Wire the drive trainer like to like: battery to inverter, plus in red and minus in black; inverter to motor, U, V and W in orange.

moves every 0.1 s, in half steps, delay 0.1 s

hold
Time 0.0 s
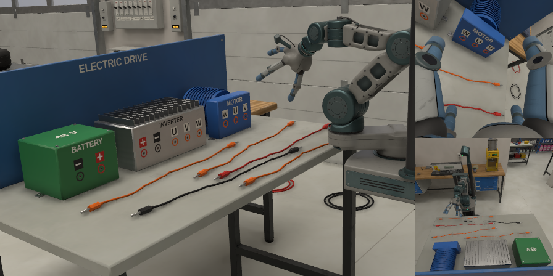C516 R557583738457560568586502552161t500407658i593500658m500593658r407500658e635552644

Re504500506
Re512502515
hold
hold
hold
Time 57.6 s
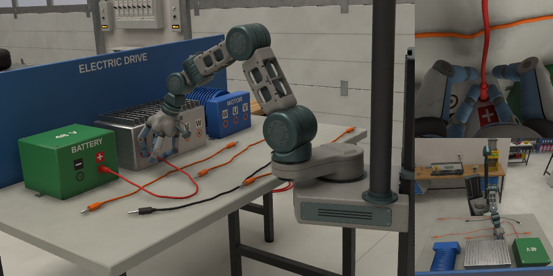C516 R444632680457590511410458492027t500474655i532500653m500520657r480500657e522541634

R503494499i496500500
R503484497i493500500m500498499r502500499
R508470488i491500499
R513454468501498498500
R518444447500498494500t500499500i499500501m500506499r494500499
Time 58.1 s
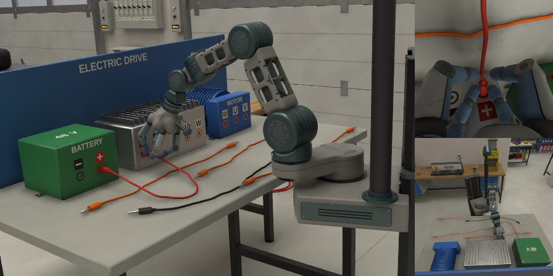C516 R445629679456589512410457492028t500475655i526500653m500521658r478500658e524540632

R518442428499492489500t500497502i504500504m500509500r491500500
R516448413500486487500t500496502i506500504m500509500
R513458403500478487500i505500503
R509466396501474490500t500498501
R508474395502470494500i502500501
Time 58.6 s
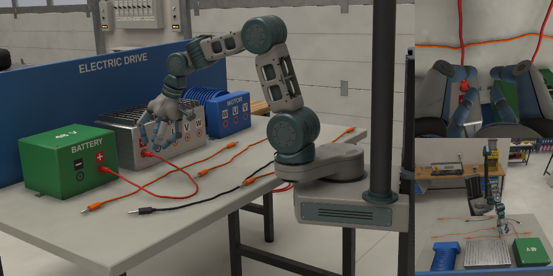C516 R449616660462592508408464483040t500471657i528500656m500530657r470500657e533535619

R508482395503466497500
R506486394505464497500i501500501
R504490392504464499500
R504492394504464499500
R503496398504462499500
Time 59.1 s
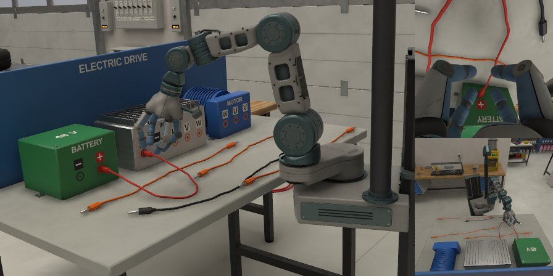C516 R451611633464593501416468456042t500470658i530500657m500531657r470500657e541534609

R501500401504462499500e513500468
R501504403506464502500
R503508404506464502500
R500512411506466502500
R499516428504472501500
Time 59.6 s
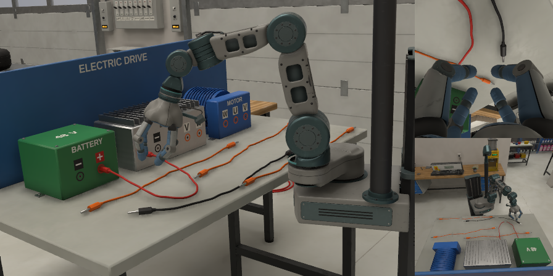C516 R452611606464593494436471429042t500470658i530500658m500531657r470500657e545533601

R501518448502478501500
R499514470500486500500
R500508487
R501502496500500500500
hold
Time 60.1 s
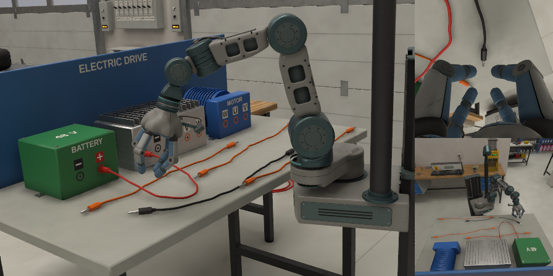C516 R452615594465593490449472419042t500470658i530500658m500531657r470500657e544534599

R499500502
hold
hold
R499498502
hold
hold
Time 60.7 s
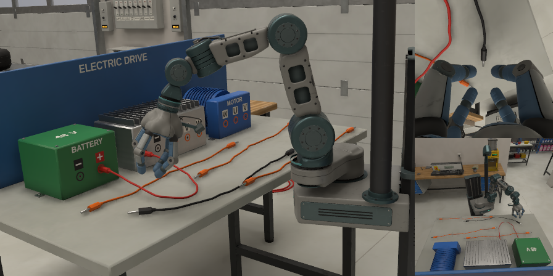C516 R452615594465593490448472419042t500470658i530500658m500531657r470500657e544534599

hold
R500510500502500494500
R501520498502500488500
R499528496505502478500
R497530497507504473500
R497538497508504469500
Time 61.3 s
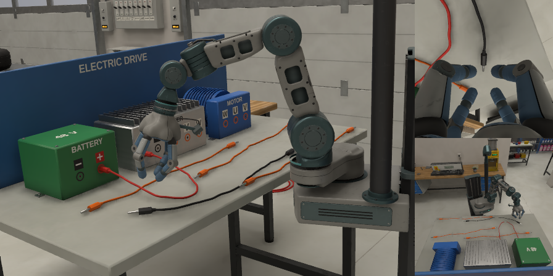C516 R452618594473596492446478419042t500470658i530500658m500531657r470500657e539535599

R496546499508504469500
R497562497508502471500
R499572497506502477500
R501568498503502486500
R500556500
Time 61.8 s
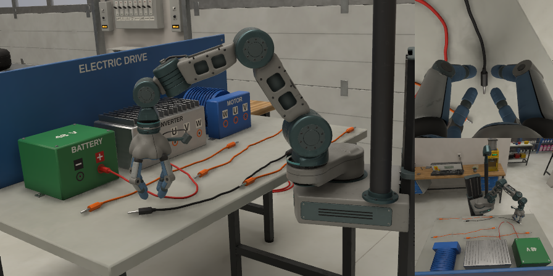C516 R452632594498600499441499420042t500470658i530500658m500531657r470500657e521542598

R500540500
R500530500
R500516500
hold
hold
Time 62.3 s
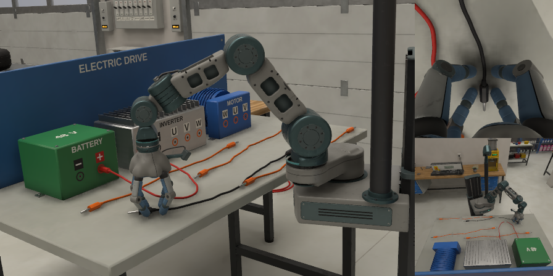C516 R452642593500600500440500420042t500470657i530500658m500531657r470500657e517545598

Rt500512500i488500500m500489500r511500500
R500502500
Rt500511500i488500500m500488500r512500500
Rm500501500r500500499
Rt500506497i490500495m500489495r511500495
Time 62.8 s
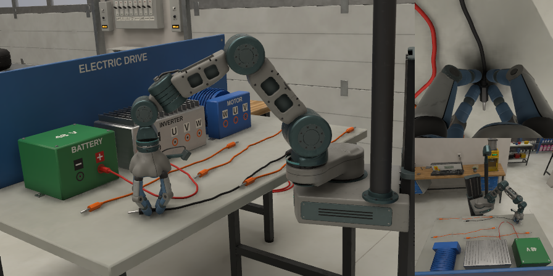C516 R452642593500600500440500420022t500482658i518500658m500523658r478500658e517545598

Rt500520488i471500481m500467481r532500481
Rt500528480i459500467m500455467r545500467
Rm500455466r545500466
Rt500526481i461500467m500455465r545500465
Rt500527481i460500466m500454464r546500464
Ri460500465m500454463r546500463
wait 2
Rt500496497i498500495
Rt500488496i509500499
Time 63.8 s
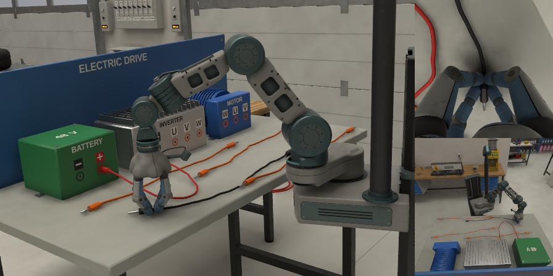C516 R452642593500600500440500420014t500487655i513500655m500520657r480500657e517545598

Rt500488496i509500499
Rt500484500i509500499
Rt500493503i510500499
Rt500499503i510500500
hold
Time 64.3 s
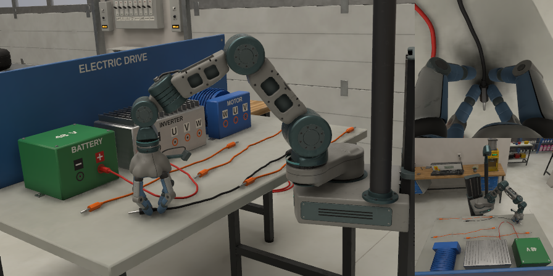C516 R452642593500600500440500420031t500470653i526500653m500520657r480500657e517545598

hold
hold
R499480502
R497458503499500502500
R491436509496504511500
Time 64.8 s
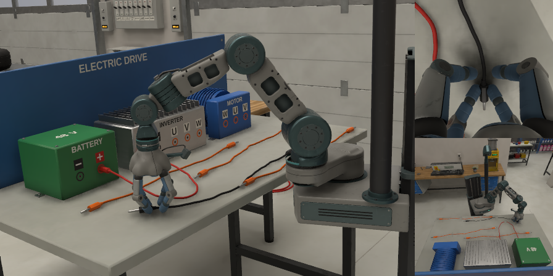C516 R452640594500600500440500420029t500472654i531500654m500520657r480500657e517544598

R482428515493508521500
R478438520491516527500
R473454523489522526500
R468468525489528520500
R463476528490534511500e499504510
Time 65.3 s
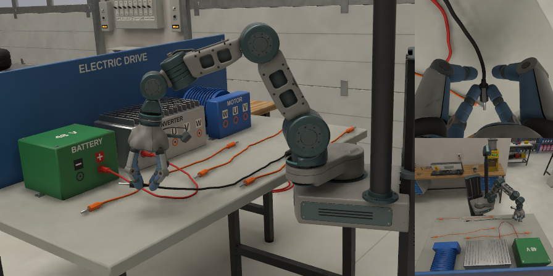C516 R446625598481598494432482429029t500472654i531500654m500520657r480500657e527539601

R459484528487536506500
R459490528488536504500
R458496532489536503500
R458502530487536502500
R456506530485538501500
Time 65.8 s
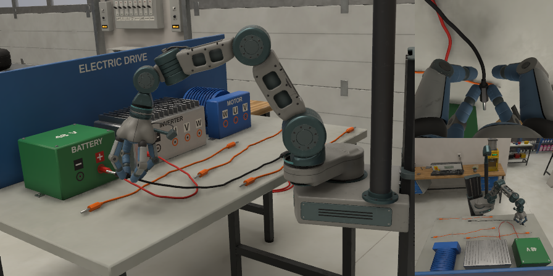C516 R436622605474596492414473456029t500472654i531500654m500520657r480500657e523540605

R454508535485536501500
R451512539482534496500
R449518538480530491500
R443526544477524488500
R442530546478516489500
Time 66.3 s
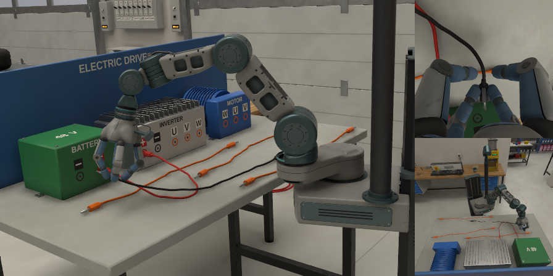C516 R423625614475596485404473488029t500472654i531500654m500520657r480500657e510546615

R452530543485508493500
R465524530
R483514513
hold
R500500500
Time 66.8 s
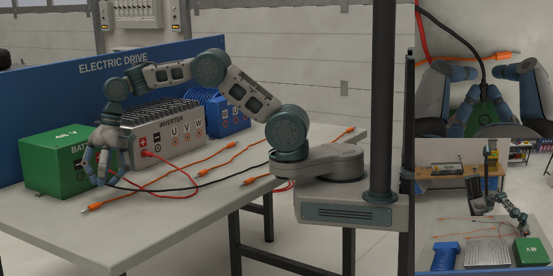C516 R414631621479595478403477495029t500472654i531500654m500520657r480500657e496556628

hold
hold
R488498511500502500500
R477498520500504500500
R473500523
R480500516
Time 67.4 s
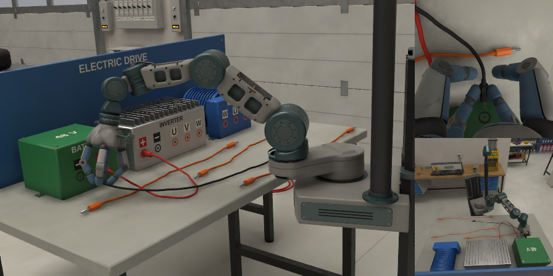C516 R411631623478595479403477497029t500472654i531500654m500520657r480500657e494558630

R483498513
R485498514
R485500514
R488500511
R492500506
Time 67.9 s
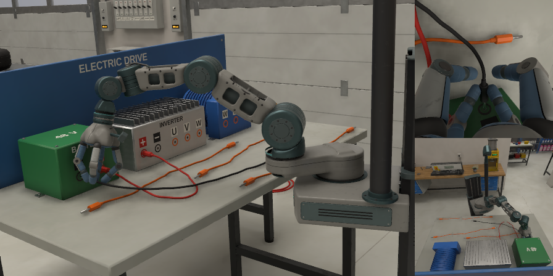C516 R407631627478595479403477497029t500472654i531500654m500520657r480500657e490562635

R497500503
hold
hold
R496500499506504508500
R496502499513508517500e538476430
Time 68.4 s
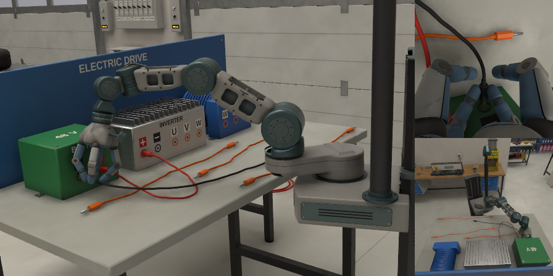C516 R406631628478595479403476497028t500472654i531500654m500520657r480500657e489563636

R496502499520510523500
R495504503523512525500
R494502506525512525500
R490500511525512525500
R484500516521510520500
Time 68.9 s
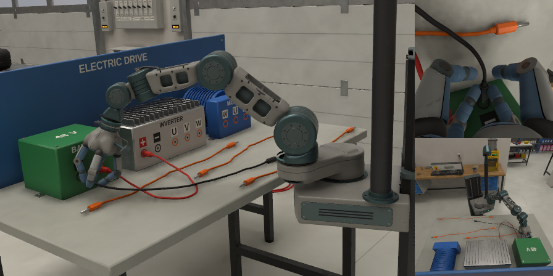C516 R405632627459591497409459500029t500472654i531500654m500520657r481500657e500557619

R480498521514506515500
R474498527
R468496534504504508500
R462496538t500500501
R459496541i500500501
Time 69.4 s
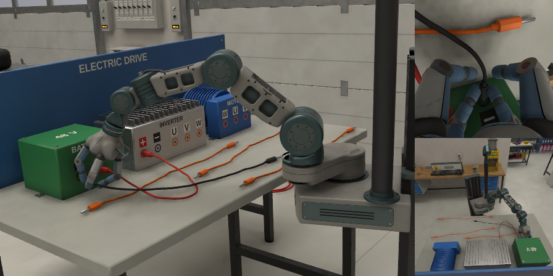C516 R404633627453588504412453499028t500472654i531500654m500519657r481500656e502556613

R458496543
R461496542504504508500
R461496542
hold
R488506511
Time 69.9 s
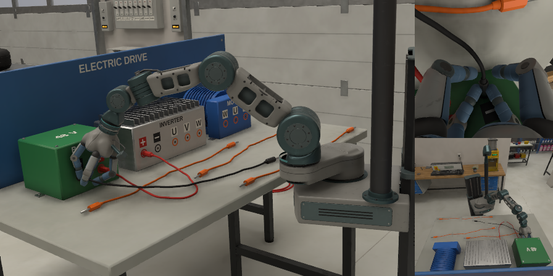C516 R401631632452587506413451500027t500472655i532500655m500518656r482500656e501557615

R486506510
R491506508
R498506499
R501506496
R501506496500498500500
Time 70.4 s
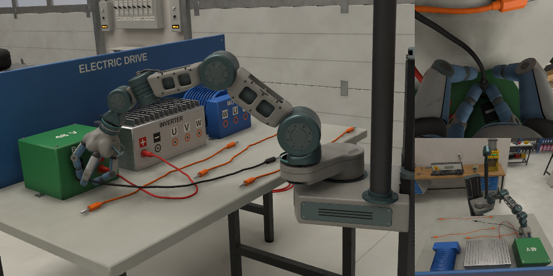C516 R401631632451587507413450500027t500472655i532500655m500518656r482500656e501557615

R501506496
hold
hold
Rm500475485r525500485
Rm500500499r501500500
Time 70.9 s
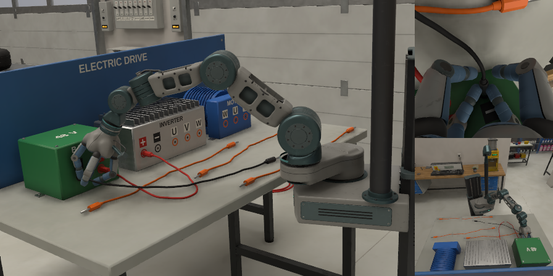C516 R401631632450586507413450500027t500472655i532500655m500518656r482500656e502556615

R501504496t500502500i498500500m500500499r499500500
R499500496t500503500i495500500m500499500r501500500
R505490497i494500500r502500499
R516472495
R539456498499500497500m500497499r504500498
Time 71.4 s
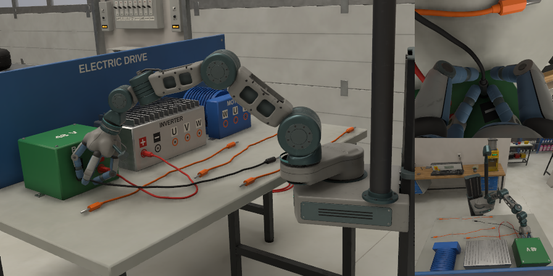C516 R402630631451587506413450500026t500475655i527500655m500520657r479500657e502556614

R568448506496502492500t500499500i500500501m500504499r497500499
R589452517491508489500t500497501i502500501m500510500r490500500
R601460525487514487500t500496502i503500502m500510501r489500501
R606468529485518487500t500496502i504500501m500507501
R609476532485522487500i503500501
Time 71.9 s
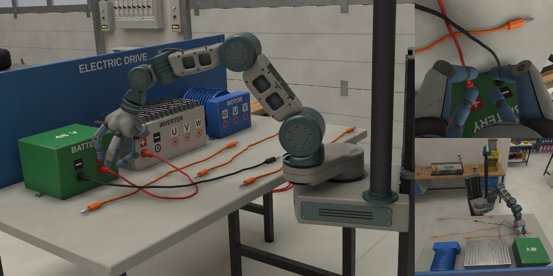C516 R422619634457590504410457508037t500472656i528500656m500528657r472500657e516545613

R611480535485526487500t500498501i502500501m500502501
R611484535487530489500
R610488537488532492500
R611490535489532494500
R610492537491534495500
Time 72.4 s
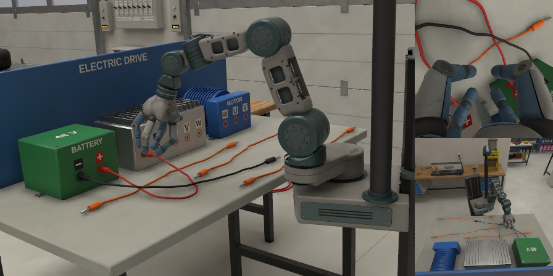C516 R450614643464593503413466535042t500470658i530500657m500530658r470500657e534536612

R609494539491536495500
R611496539491538497500
R611498541491538497500
R609500540491538497500
R609500540492538497500
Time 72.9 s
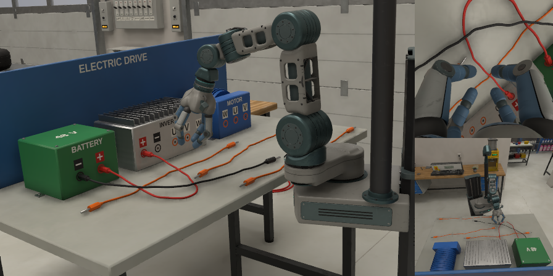C516 R478613653467594506428471563042t500470658i530500657m500530658r470500657e551533605

R609502540493540496500
R611502541493540496500e520500471
R609504540492540497500
R609504539494540498500
R604504541496542499500
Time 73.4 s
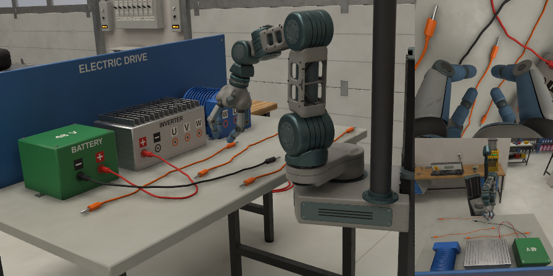C516 R506613664471595511454476585042t500470658i530500657m500530658r470500657e557533597

R604506541497542497500
R605508539496540499500e463504496
R603510539496540499500e454504510
R599512539496540499500e449502525
R593514537496538501500e430504544
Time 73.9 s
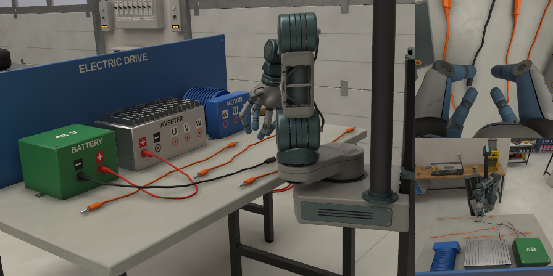C516 R532615674476595518487479597042t500470658i530500657m500530658r470500657e550533594

R580516533496532501500e414510562
R557518525496524501500e425510566
R537514515497514501500e456506551
Re481502525
R504502501
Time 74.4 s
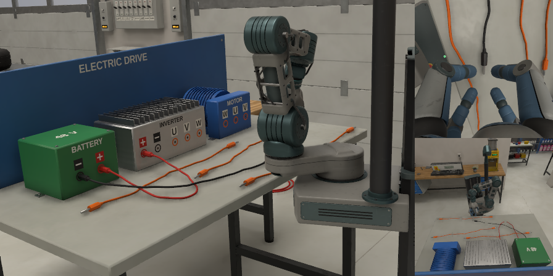C516 R548619681478596520508482598042t500470658i530500657m500530658r470500657e533535608

hold
hold
R485508499497500497500
R469516498492500491500
R460526499484502484500e549496485
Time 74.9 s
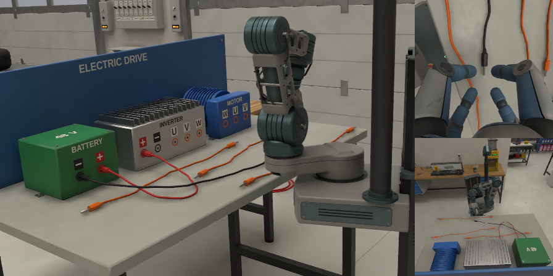C516 R546620681480596518508483598042t500470658i530500657m500530658r470500657e533535608

R458536501478502478500e566486511
R457552503477500475500
R460564501480500477500
R470566501489500484500
R484560499496500492500
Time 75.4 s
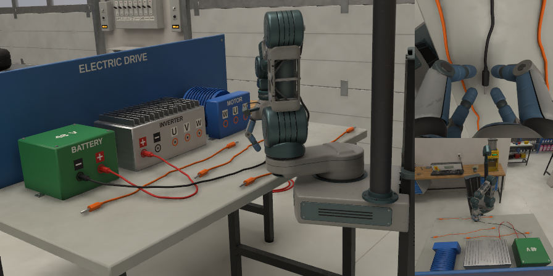C516 R537633680499600501507499600042t500470658i530500657m500530658r470500657e544533615

R494546498
R498532499
R498518499
hold
hold
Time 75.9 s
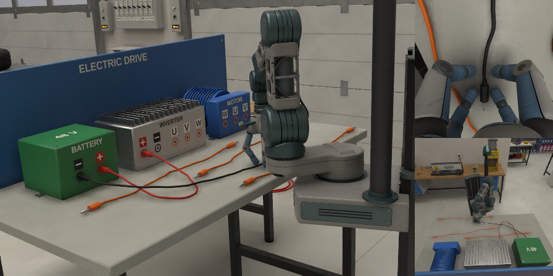C516 R535642680501600500507500600042t500470658i530500657m500530658r470500657e543532624

Rt500506500i494500500m500494500r505500501
R500502500t500512500i488500500m500488500r511500501
Rt500513500i488500500m500487500r511500500
Rt500507497i490500496m500490496r510500496
Rt500516489i474500483m500472482r528500482
Rt500530479i457500466m500453463r547500464
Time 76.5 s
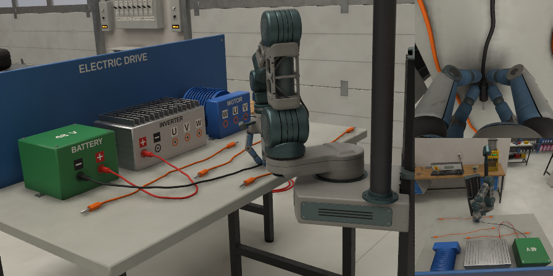C516 R535642680500600501507499600021t500482657i518500657m500522658r477500658e543532623

Rt500530479i458500464m500450458r550500459
Ri460500465m500451459
Ri460500465
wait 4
R502500501
hold
hold
hold
Rt500497498i495500494
Rt500486498i509500499
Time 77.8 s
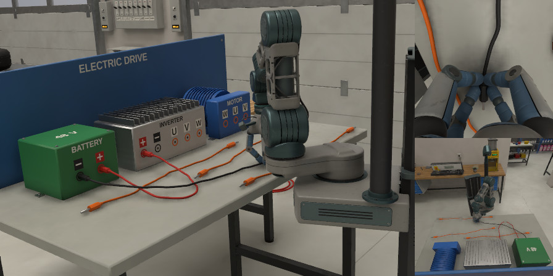C516 R535642680500600500507500600014t500486654i512500653m500519657r480500657e543532624

Rt500488496
Rt500488500i509500499
Rt500498502i508500498
Rt500502503i509500499
hold
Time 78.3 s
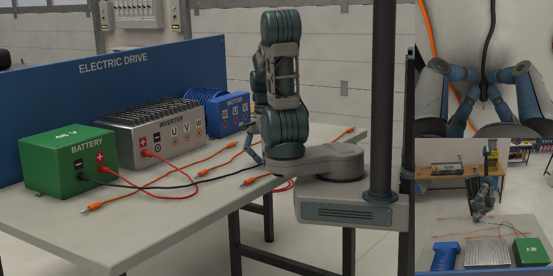C516 R535642680500600500507500600029t500472652i522500651m500519657r480500657e543532624

hold
hold
R498480499
R492458497
R480436497506494506500
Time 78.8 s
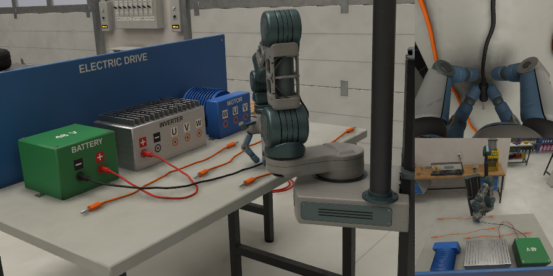C516 R535641680500600500507500600025t500475654i529500651m500519657r480500657e543532623

R468428496511488512500
R462438494514480515500e515502442
R460456495512472515500e514500458
R460472495510468514500
R459478497511466510500
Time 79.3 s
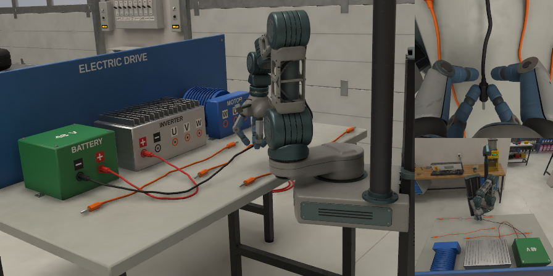C516 R527626679490599508494491599025t500475654i529500651m500519657r480500657e547533609

R459484497511464506500
R459486497508462503500
R458490499506462502500
R458492499504462499500
R461494497504462499500
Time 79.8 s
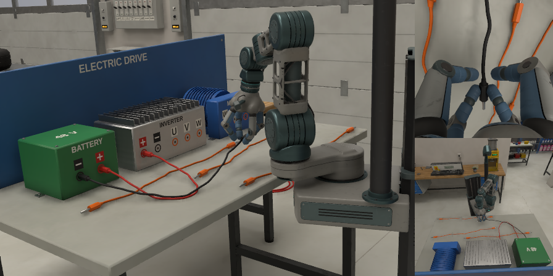C516 R516621678482598511464483592025t500475654i529500651m500519657r480500657e548533606

R460494499504462499500
R460496499506464500500
R460498499507464498500
R460500499507462498500
R460500501506462500500
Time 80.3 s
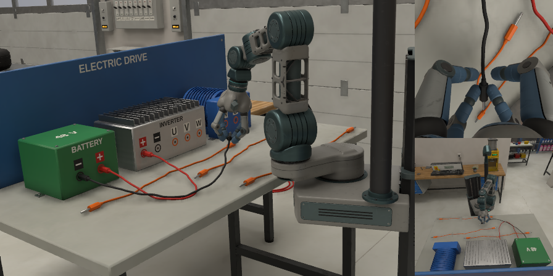C516 R506620677480598510435480573025t500475654i529500651m500519657r480500657e548532610

R460502501506462500500
R458502499506464500500
R458504501506464500500
R458504501506462500500
R457506503507462498500
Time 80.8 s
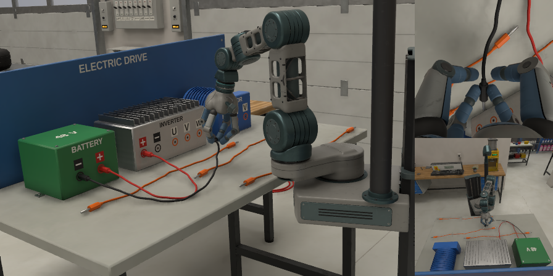C516 R495621677478597508414477546025t500475654i529500651m500519657r480500657e545533615

R454508504505464497500
R453510503500464494500
R451510507496464492500
R449514508494464492500
R446518509491466491500
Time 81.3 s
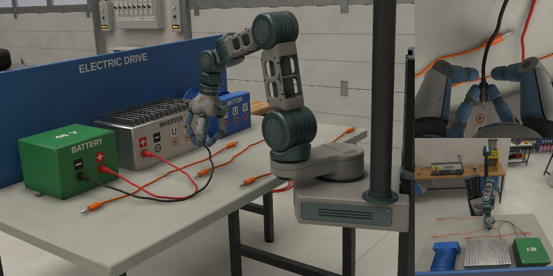C516 R483623678481598503403480515025t500475654i529500651m500519657r480500657e538534624

R438522515489470490500
R436528521488476492500
R444530522493486496500
R462524519
R482512511
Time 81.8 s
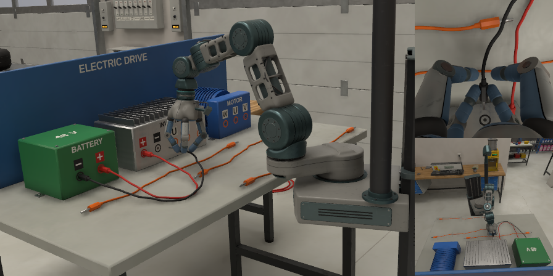C516 R468629682490599491401489493025t500475654i529500651m500519657r480500657e524540641

R494504504
hold
hold
R488500511499498502500
R478498522
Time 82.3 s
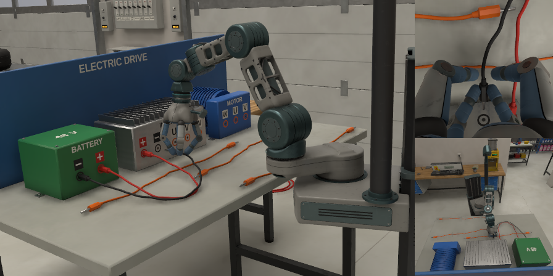C516 R465631683489599491401488493025t500475654i529500651m500519657r480500657e522541644

R475500525
R481500519500498500500
R483500513
R485498514
R485500512e488514511
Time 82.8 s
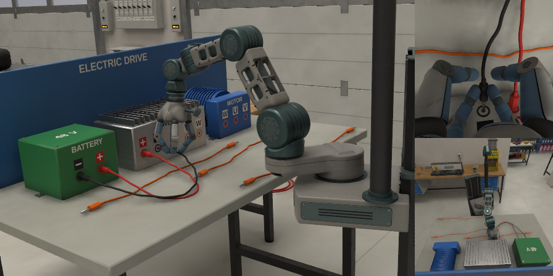C516 R460631688489599491401488491025t500475654i529500651m500519657r480500657e518543649

R488500511
R492500506
hold
hold
R500500500
hold
